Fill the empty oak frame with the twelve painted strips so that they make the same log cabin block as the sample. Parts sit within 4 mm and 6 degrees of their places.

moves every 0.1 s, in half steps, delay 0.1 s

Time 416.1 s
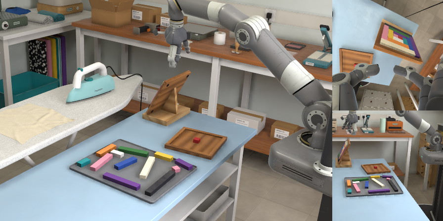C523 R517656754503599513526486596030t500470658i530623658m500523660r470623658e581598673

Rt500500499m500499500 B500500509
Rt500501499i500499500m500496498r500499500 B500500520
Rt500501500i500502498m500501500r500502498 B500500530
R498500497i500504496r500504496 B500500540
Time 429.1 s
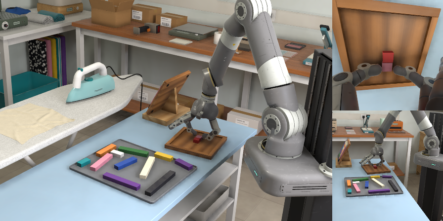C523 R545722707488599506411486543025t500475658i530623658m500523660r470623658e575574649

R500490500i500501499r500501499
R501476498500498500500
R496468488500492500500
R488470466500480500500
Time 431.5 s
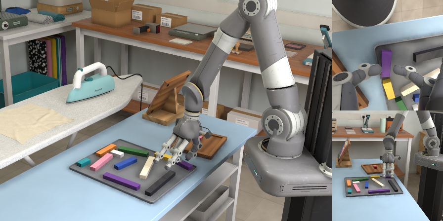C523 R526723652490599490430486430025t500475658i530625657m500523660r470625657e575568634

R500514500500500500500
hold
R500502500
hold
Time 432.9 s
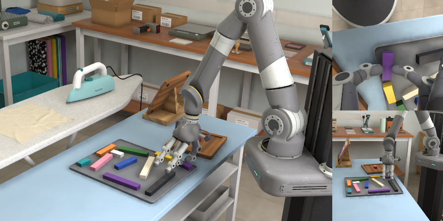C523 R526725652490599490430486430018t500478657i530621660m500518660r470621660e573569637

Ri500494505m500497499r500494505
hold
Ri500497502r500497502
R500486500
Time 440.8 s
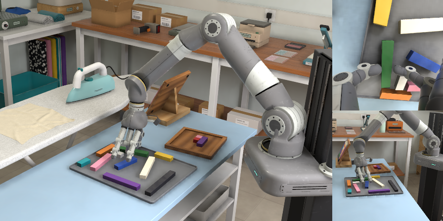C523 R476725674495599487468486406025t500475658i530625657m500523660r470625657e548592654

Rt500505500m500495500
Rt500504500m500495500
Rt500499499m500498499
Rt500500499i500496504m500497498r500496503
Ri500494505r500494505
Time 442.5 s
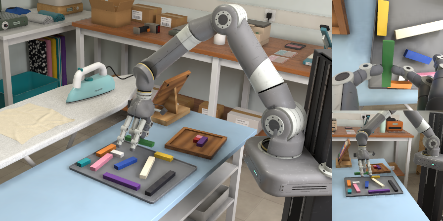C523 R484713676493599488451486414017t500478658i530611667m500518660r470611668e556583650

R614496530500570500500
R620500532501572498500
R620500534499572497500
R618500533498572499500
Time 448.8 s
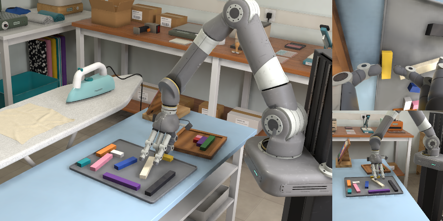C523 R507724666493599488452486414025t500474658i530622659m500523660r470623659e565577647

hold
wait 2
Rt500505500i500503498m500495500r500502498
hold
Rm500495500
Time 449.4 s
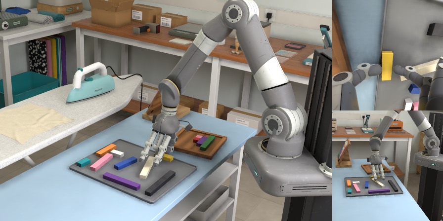C523 R507725666493599488452486414024t500475658i530623659m500522660r470623659e564577648

Rt500504500m500495500
Rt500499500m500498499
Rt500500499i500495504m500496498r500499500
R500502500i500493506r500498502
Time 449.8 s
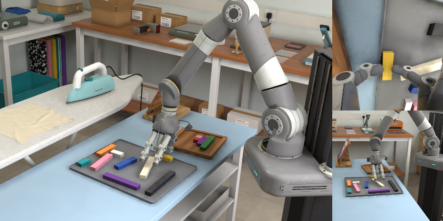C523 R507725666493599488452486414017t500479658i530624657m500519661r470622659e564577648

Rt500502499i500493506m500496498r500497502
Ri500493505r500499501
Ri500493505
hold
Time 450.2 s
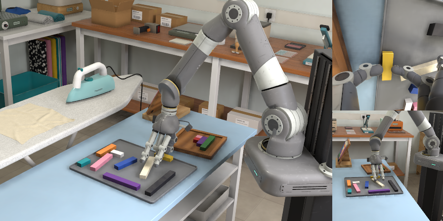C523 R507725666493599488452486414017t500478657i530617663m500518661r470616665e564577648

R500486500
R500462500i500498502
R503448503
R509450509
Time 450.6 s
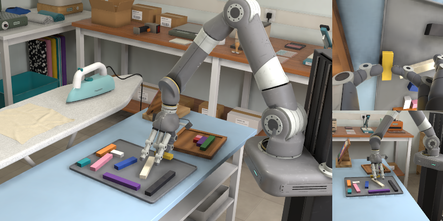C523 R507721666493599488452486414017t500478658i530612667m500518660r470617664e566575646

R523462527500498500500
R542476552
R561488571500498500500
R570494582500496500500
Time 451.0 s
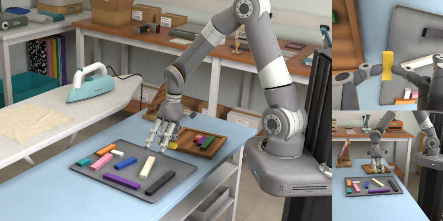C523 R512713672493599488453486413017t500478658i530611668m500518660r470617663e573572644

R573498585
R574500588500498500500
R574504588501498498500
R573506585501496498500
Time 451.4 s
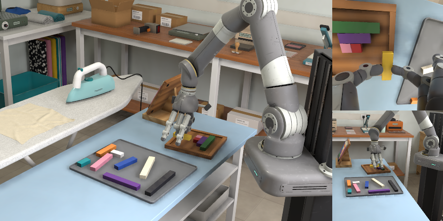C523 R528712691493599488455486412017t500478658i530611668m500518660r470617663e580572650

R570512582
R565520577500498500500
R551520557500498500500
R530514535
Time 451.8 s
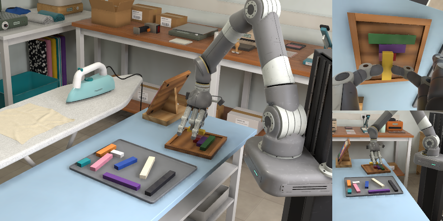C523 R543714709493599487457486411017t500478658i530611668m500518660r470617663e585576659

R514506515
R505504504
hold
hold
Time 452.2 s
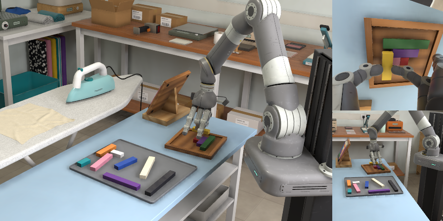C523 R547717713494599487457486411017t500478658i530611668m500518660r470617663e586578662

hold
R500502500
R502508501
R502512501
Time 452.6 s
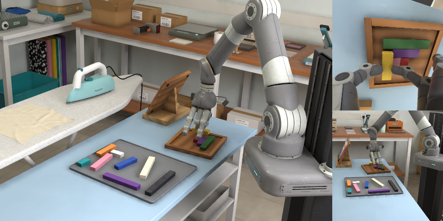C523 R547717714494599488457486411017t500478658i530611668m500518660r470617663e586578662

R500512500
R501514498
R501516496
R501512496
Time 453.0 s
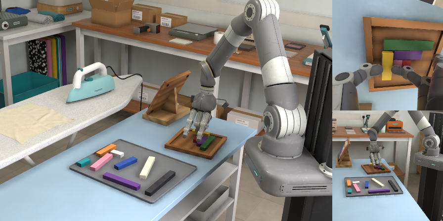C523 R548720713494599487457486411017t500478658i530611668m500518660r470617663e586579664

R499508496
hold
hold
hold
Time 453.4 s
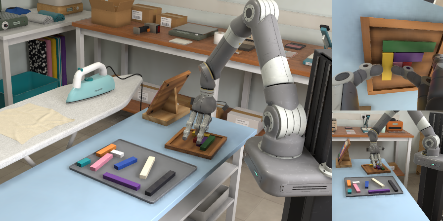C523 R548722713494599487457486411017t500478658i530611668m500518660r470617663e585580664

Rt500501500m500498499
Rt500501500m500499500
R502500501500498500500t500498500m500502500
Rt500497500m500503500
R500500500t500496500i500501499m500505500
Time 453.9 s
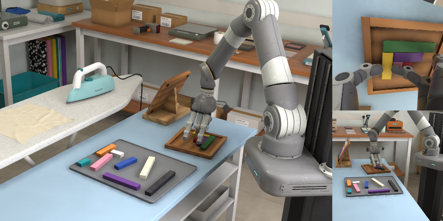C523 R548722713494599487458486410018t500477658i530611668m500519661r470617663e585580664

Rt500498500i500507495r500504497
Ri500510492r500505495
Ri500510492r500506495
Ri500507494
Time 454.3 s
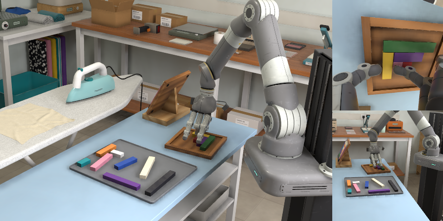C523 R548722713494599487458486410025t500475658i530618663m500523661r470619662e585580665

Ri500505496
R500498500r500503497
Rr500502498
R500492500
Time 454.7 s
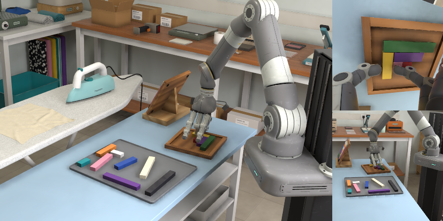C523 R548722713494599487458486410025t500474658i530625657m500523661r470623659e586580664

R500478500r500504497
R490470492
R470472484500502500500r500502498
R444480471
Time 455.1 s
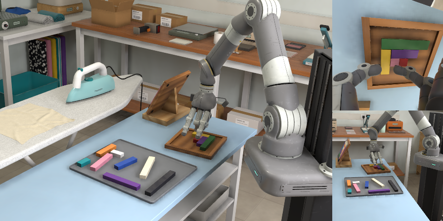C523 R546717712494599488458486410025t500474658i530624657m500523661r470624657e586578662

R418488456
R402492446500502500500
R394496444
R394500444500502500500
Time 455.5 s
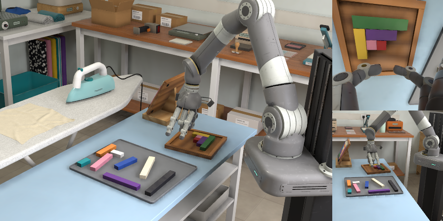C523 R528714702494599488456486411025t500474658i530624657m500523661r470625657e579577657

R394500444500502500500
R394500444500502500500
R395500442
R397500442499502502500
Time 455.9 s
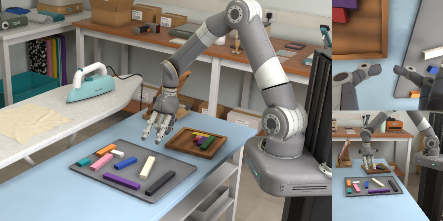C523 R504714689494599488455487412025t500474658i530624657m500523661r470625657e568579654

R396500444
R396502444499502502500
R394504444
R398510445502502501500
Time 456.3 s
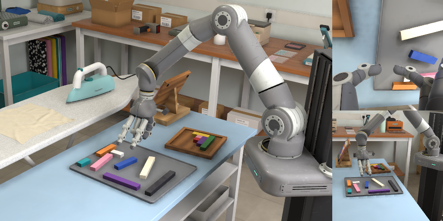C523 R481715677494599487453486413025t500474658i530624657m500523661r470625657e556584651

R407518450
R429520461499502502500
R459514478
R482506492
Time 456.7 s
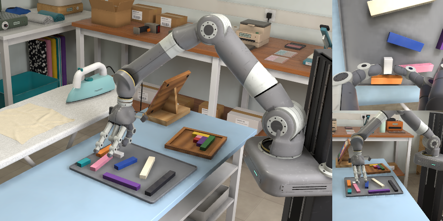C523 R463718667494599488452486413025t500474658i530624657m500523661r470625657e543592648

R494500498
hold
hold
hold
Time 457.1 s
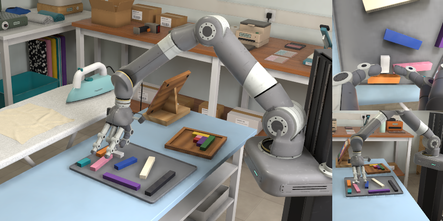C523 R462719666493599488452486413025t500474658i530624657m500523661r470625657e542593647

R499512502
R499522502
R501526503
R501522503
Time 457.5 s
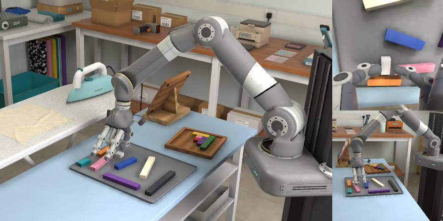C523 R462722667493599488452486413025t500474658i530624657m500523661r470625657e541594648

R500516500
R500510500
hold
R500502500
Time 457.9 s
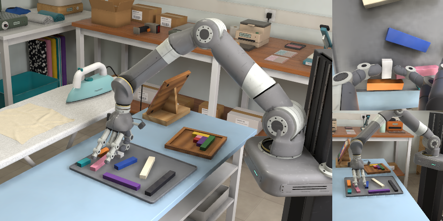C523 R462725667493599488452486413025t500474658i530624657m500523661r470625657e540596649

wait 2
Rt500504500m500495499
Rt500505500m500494499
Rt500505500
Rt500504500m500495500
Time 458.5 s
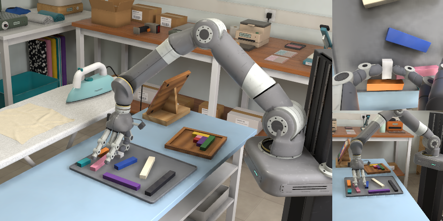C523 R462725667493599488452486413020t500477658i530624657m500520660r470625657e540596649

Rt500499499m500498499r500499501
Rt500500499i500497503m500497498r500494505
Ri500495504r500493506
Rt500502499i500494505m500496499r500493506
Ri500495504r500493505
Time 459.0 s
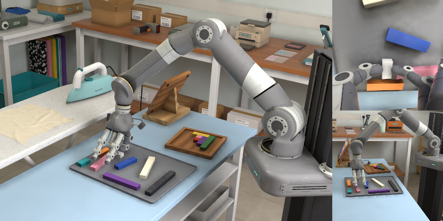C523 R462725667493599488452486413018t500477658i530622660m500518660r470620661e540596649

Ri500494504
hold
R500496500i500495503r500497502
R500474500i500496503
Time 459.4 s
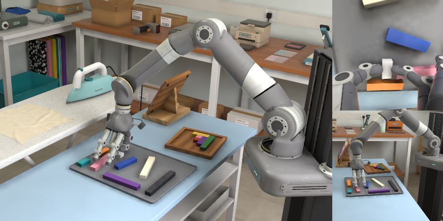C523 R462725667493599488452486413017t500477658i530614665m500518660r470613666e540596649

R500450500
R504444501500506500500
R511454506500518500500
R525470515501542498500
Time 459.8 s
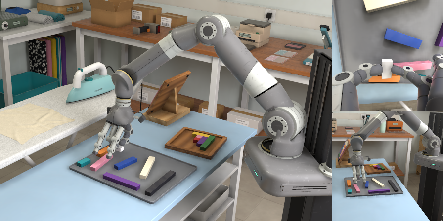C523 R462717667493599488451486414017t500477658i530611668m500518660r470611667e543592647

R537480521501566498500
R547490524500582500500
R552498528500590500500
R554500528500592500500
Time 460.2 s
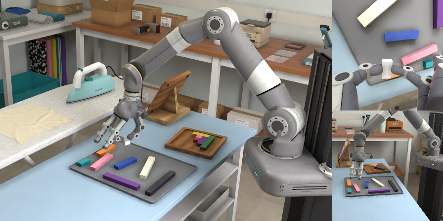C523 R469712671488599493418486445017t500477658i530610668m500518661r470611667e549584642

R551500530500592500500
R552500528500592500500
R554500528501592498500
R554500528501592498500
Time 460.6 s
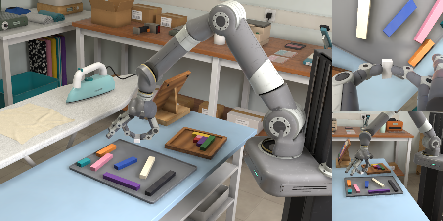C523 R481712678486599502402486512017t500477658i530610668m500518661r470611667e552579635

R552498528501592498500
R554500528501592498500
R554500528503592499500
R552500528502592501500e479506461
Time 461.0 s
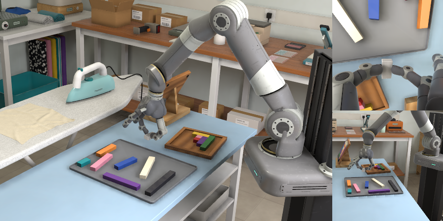C523 R493712685491599510434486574017t500477658i530610668m500518661r470611667e552577627

R552500528500592500500e475510466
R551500530501592498500e473514474
R553500530501594498500
R554500528501592498500
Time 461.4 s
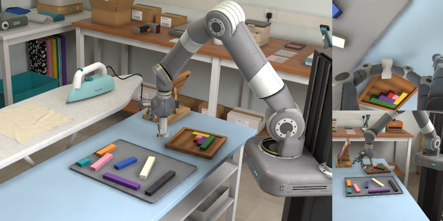C523 R505712691499599514498486599017t500477658i530610668m500518661r470611667e547578620

R554500528501592498500
R552502528501592498500
R552500528500592500500
R554500528500592500500
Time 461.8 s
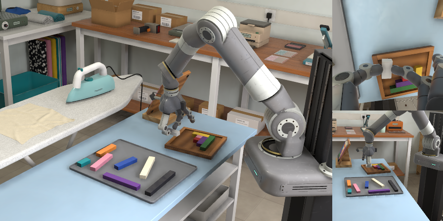C523 R517712697509599511564486575017t500477658i530610668m500518661r470611667e541583618

R556500529501592498500
R553504530501592498500
R549508529500590500500
R548516527500584500500
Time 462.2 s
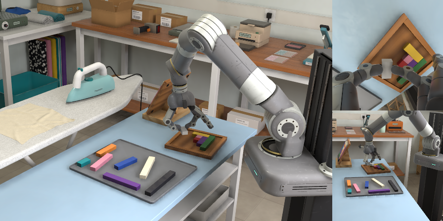C523 R528712704514599502598486515017t500477658i530610668m500518661r470611667e534590620

R543522523500574500500
R529518514500550500500
R516510508500526500500
R506504502
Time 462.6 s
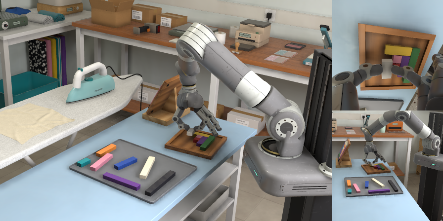C523 R537716708513599495591486462017t500477658i530610668m500518661r470611667e528598626

hold
R500500500500500500500
R500500500
hold
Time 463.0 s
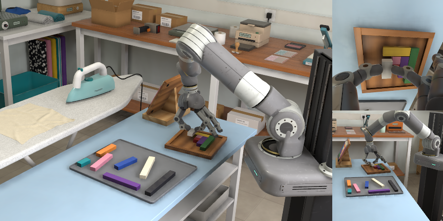C523 R538716709512599494590486458017t500477658i530610668m500518661r470611667e528599627

R500506500
R500512500497502501500
R500514500
R502514501
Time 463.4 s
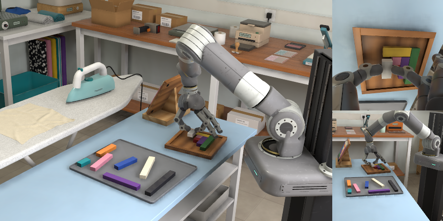C523 R538718709512599493589486457017t500477658i530610668m500518661r470611667e527600628

R503514499
R504514499
R504512501
R504508501
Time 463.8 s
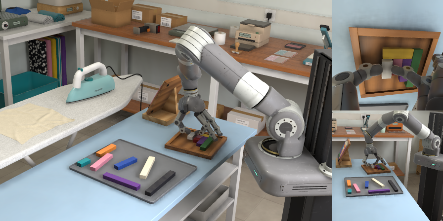C523 R538721709512599493589486457017t500477658i530610668m500518661r470611667e527601629

hold
hold
hold
Rt500501500m500498499
Rt500499500m500499500
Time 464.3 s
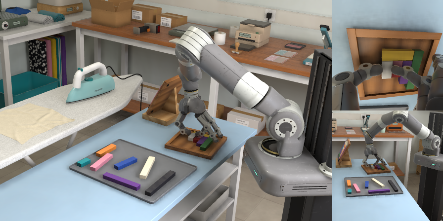C523 R539722709512599493589486457017t500477658i530610668m500518661r470611667e526602630

Rt500498500m500502500
Rt500497500m500503500
Rt500497500i500504497m500506500r500504497
Rt500499500i500509493r500508494
